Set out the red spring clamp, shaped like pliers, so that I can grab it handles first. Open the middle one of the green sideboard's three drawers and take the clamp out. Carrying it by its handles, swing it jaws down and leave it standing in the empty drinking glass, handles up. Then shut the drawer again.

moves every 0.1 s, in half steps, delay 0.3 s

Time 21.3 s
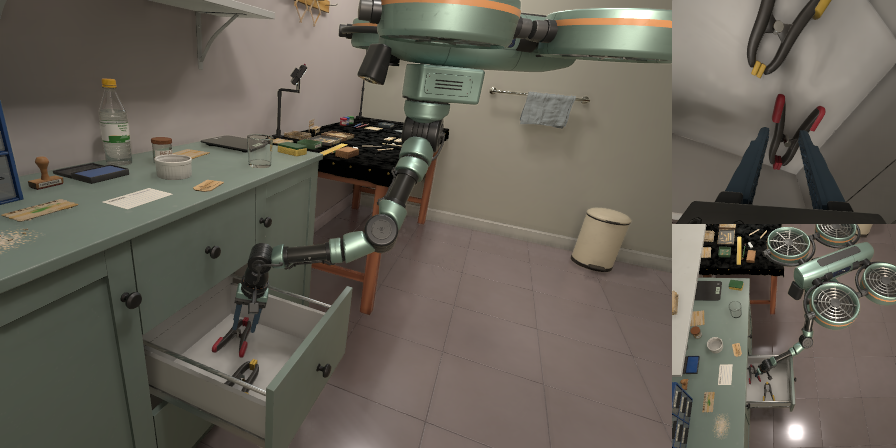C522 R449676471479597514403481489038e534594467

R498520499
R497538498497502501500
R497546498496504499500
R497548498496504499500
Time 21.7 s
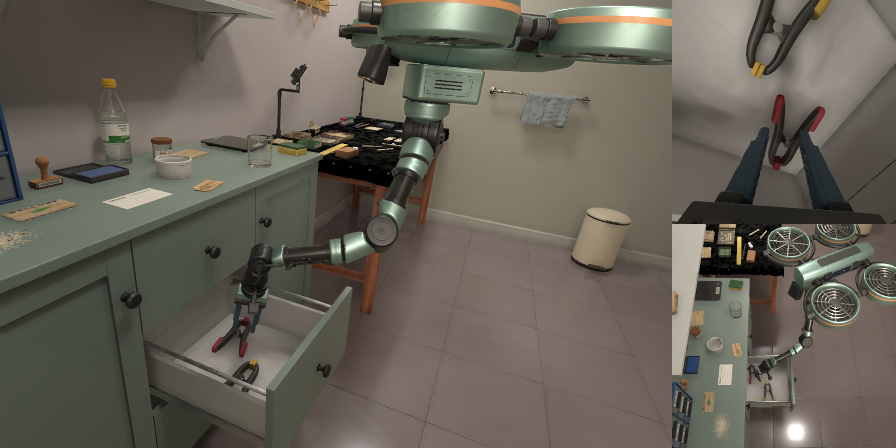C522 R449677471479597514403481489038e534594468

R496542499
R494536501
R494530501
R496524502500500500462
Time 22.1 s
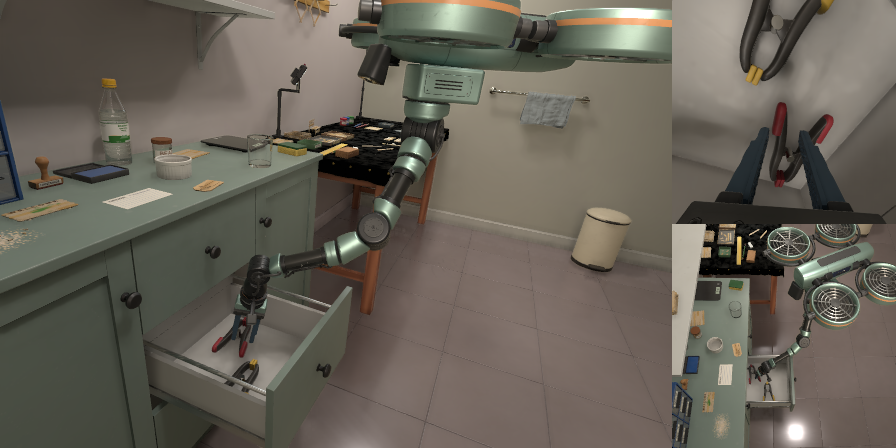C522 R448687470480597512402481491038e528593471

R499514502
R500508500
hold
hold
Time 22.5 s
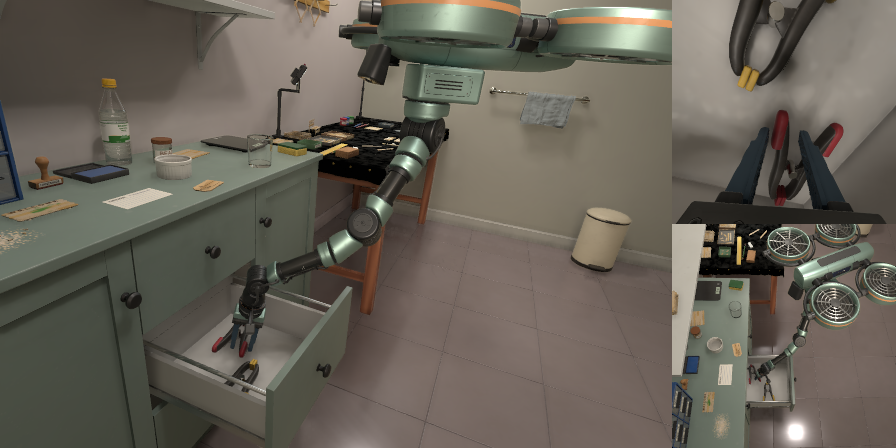C522 R447693471480597513402481492038e524593474

hold
hold
hold
hold
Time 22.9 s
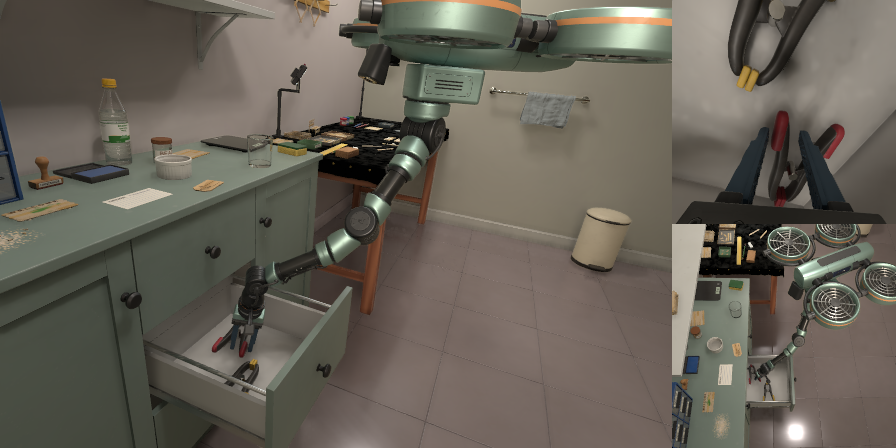C522 R448693470481597513402482491027e523592474

hold
hold
R500488500
R503474499
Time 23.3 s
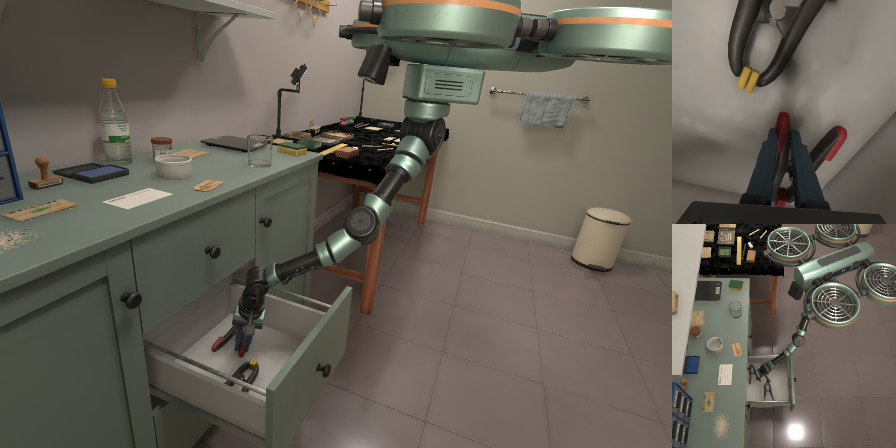C522 R447693470480597512402481491015e523593474

R506458499e533508484
R507448497
R506446495500500500500
R508450496
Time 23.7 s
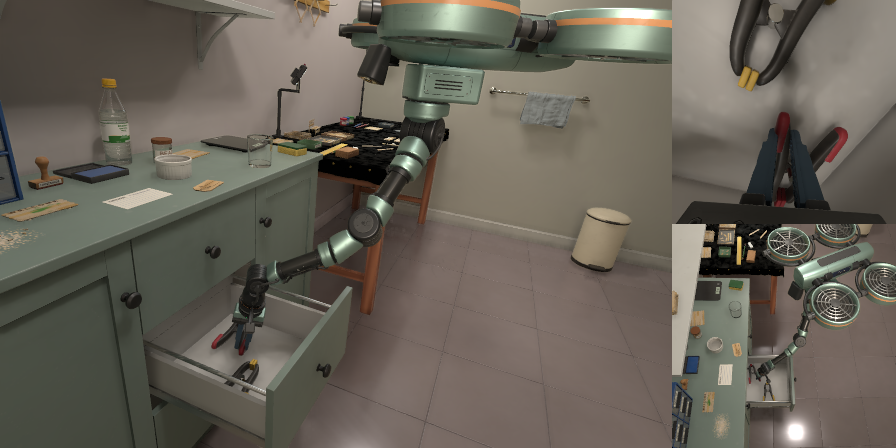C522 R448690470480597512402481492014e528594471

R505462496
R504474498
R501486498
hold
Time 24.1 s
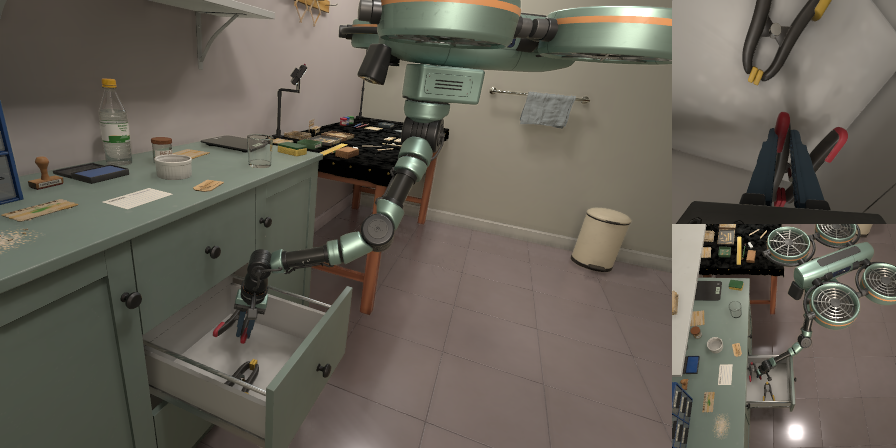C522 R449678469480597512402481492014e534594467

hold
hold
R505486489499504504500
R511468476497508508500e535506492
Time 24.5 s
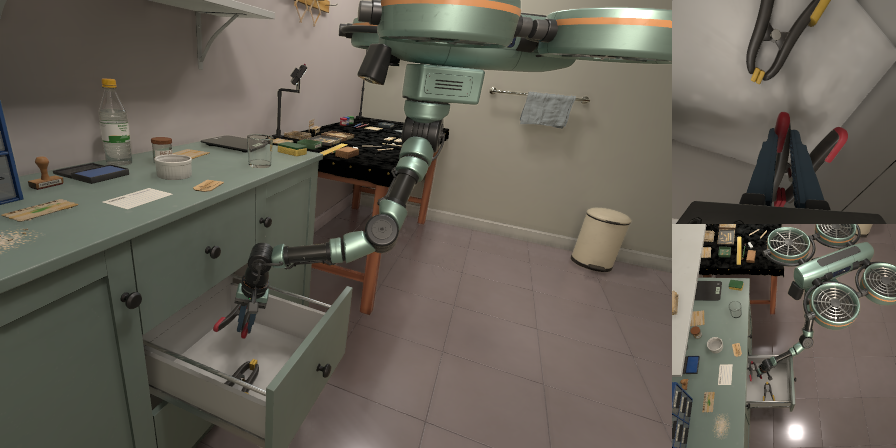C522 R449676469480597512402481492014e534593466

R521444466496512512500e553508486
R528426459494516515500e568504479
R534412465494522520500e576500482
R536404476492526522500e578498486
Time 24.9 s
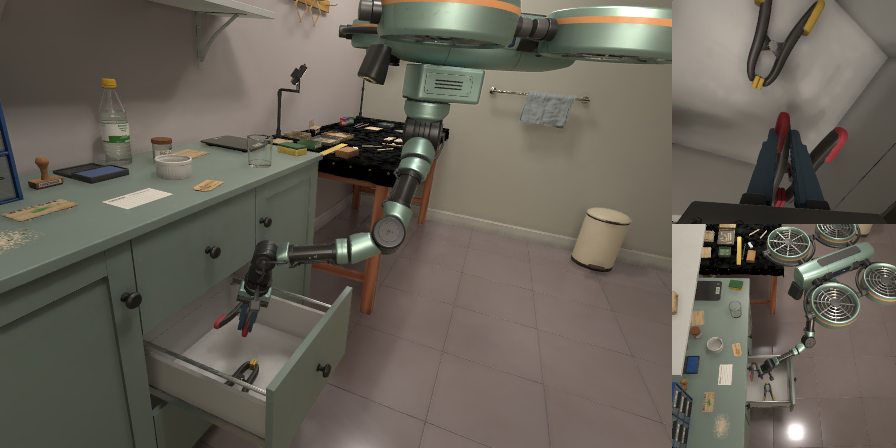C522 R452669464475596511403475498014e542594464

R535400492491526523500e574496491
R533398506491526523500e568494493
R527398517493528524500e558492496
R523398526493528524500e551492496
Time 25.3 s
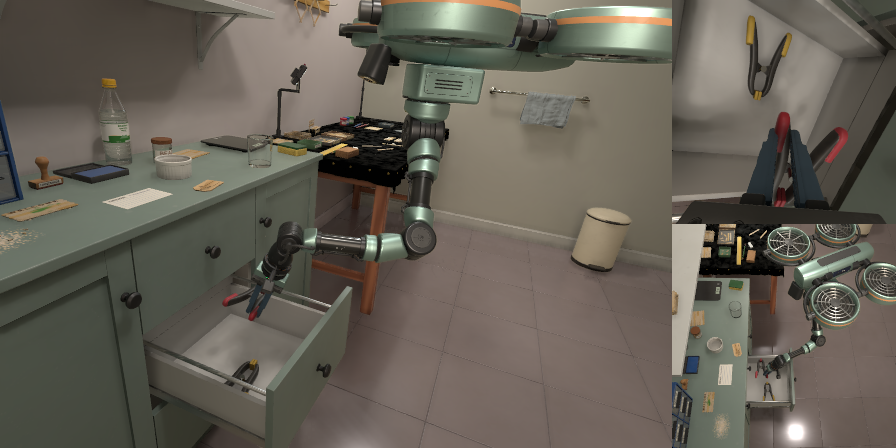C522 R460645459459590511412457519014e559594461

R517398536491528523500e539490496
R510396541493526524500e529488493
R504396544493526524500e518488491
R497398547493526524500e506486487
